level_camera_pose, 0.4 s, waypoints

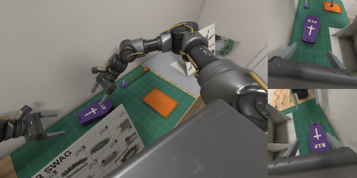R -192 508 359, -56 71 -43, -61 0 79, 89. L -363 545 226, 56 71 43, 61 0 -79, 104. Base. Head -31 51. Camera 1548, 0 78 63, 100 0 0
R452627340444571457439500579089 L409636307556571543561500421104 B500500500 E500500

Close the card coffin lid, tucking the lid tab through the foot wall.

done
